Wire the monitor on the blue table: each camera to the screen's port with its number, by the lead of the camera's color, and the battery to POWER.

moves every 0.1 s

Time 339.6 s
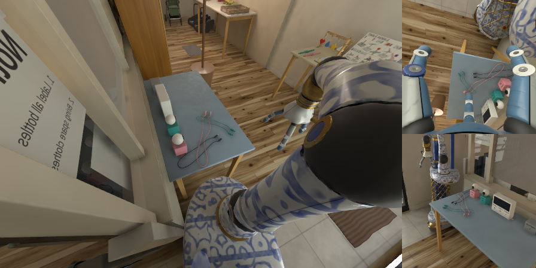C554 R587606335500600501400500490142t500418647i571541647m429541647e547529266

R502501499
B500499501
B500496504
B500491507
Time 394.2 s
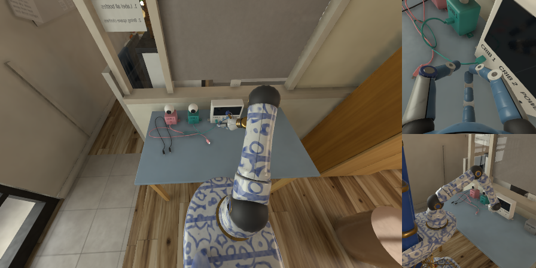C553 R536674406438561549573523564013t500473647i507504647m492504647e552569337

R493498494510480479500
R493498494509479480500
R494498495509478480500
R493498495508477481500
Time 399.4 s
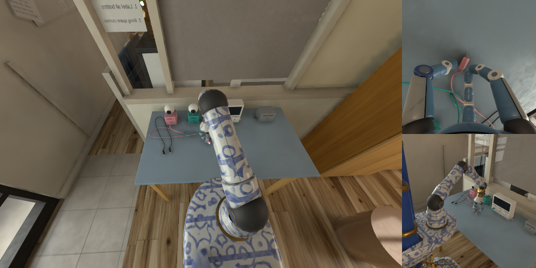C553 R511688380500597475417486446018t500466647i507504647m492504647e512572336

R501507498
hold
hold
R501500500
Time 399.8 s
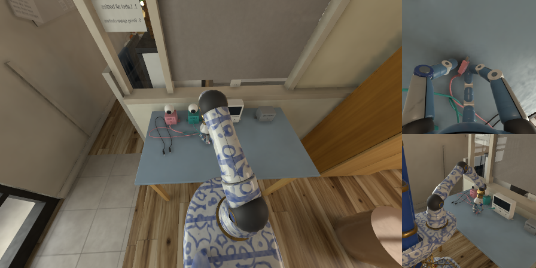C553 R511690380500597475417486446018t500466647i507504647m492504647e512573336

hold
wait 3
R500501500
hold
R500501500
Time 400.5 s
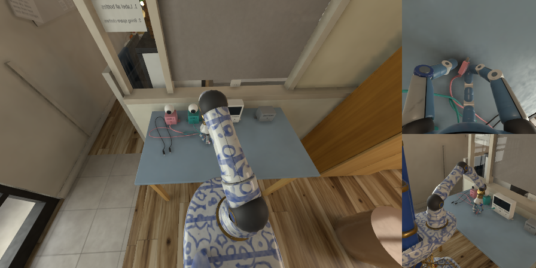C553 R511690380500597475417486446017t500467647i507504647m492504647e513573337

R500502500
R500500500t500500499
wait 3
Rt500500501
hold
Ri499499500m501500500
Rt500505500i496498500m504498500
R500501500
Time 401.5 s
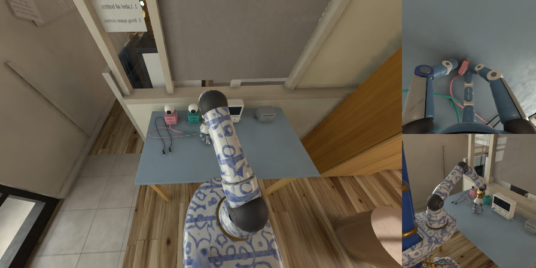C553 R511690380500597475417486445015t500469647i507504647m493503647e513573336

Rt500506500
R500501499t500505500
Rt500505500
R500501500t500505500
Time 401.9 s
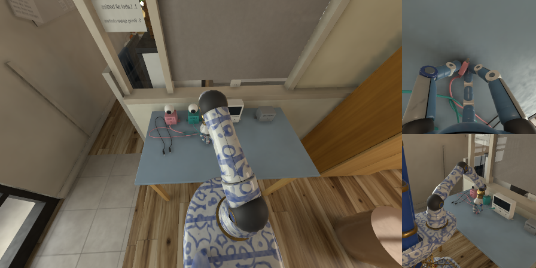C553 R511690380500597475417486445010t500475647i506503648m493503648e512573337

Rt500505500
Rt500505500
Rt500505500
Rt500507497i487493492m513494492
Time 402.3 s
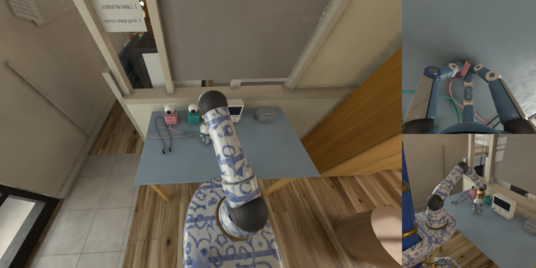C553 R512691380500597475417486445007t500479647i506503648m493503648e513574337

R500497500500502499500t500517491i474486480m526486480
R500493500500505498500t500526484i465480466m535480466
R501492500501514496500t500523487i468482470m532483471
R503493500502523493500t500517491i473485478m527486478
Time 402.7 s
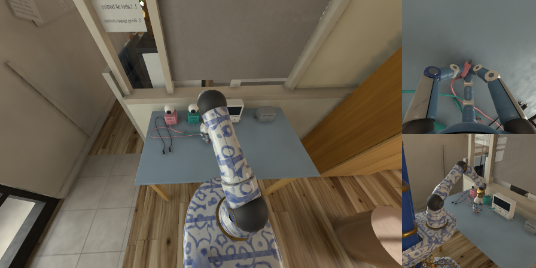C553 R512688380501597476409491459003t500482645i505502647m495502647e512572335

R504495500502528491500t500519490i471484475m529485475
R503497501502530491500t500522487i468483470m532483471
R503499501503530491500t500525485i465481466m535481466
R504499500503529491500i465481465e486502495
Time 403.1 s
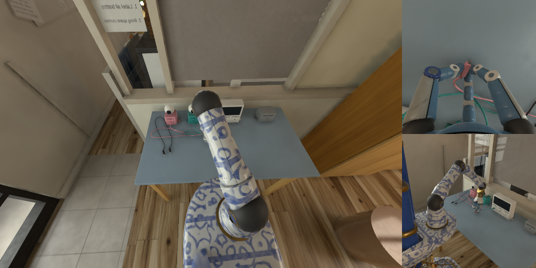C553 R513687380504598479400504502003t500482645i504502647m495502647e507572333

R503499500503529492500e486503495
R503500500503530492500
R503500501503530492500
R503500501504529492500
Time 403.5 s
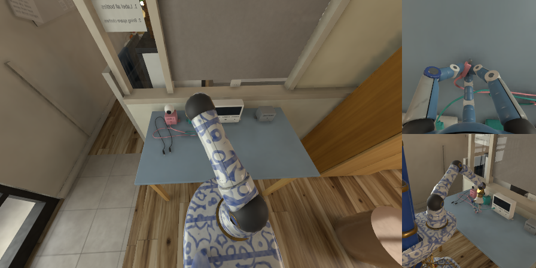C553 R515687380506598481412515546003t500482645i504502647m495502647e502573331

R503500500504529493500
R504500500504530493500e488504495
R504499500504530493500e486505495
R502499500505529493500
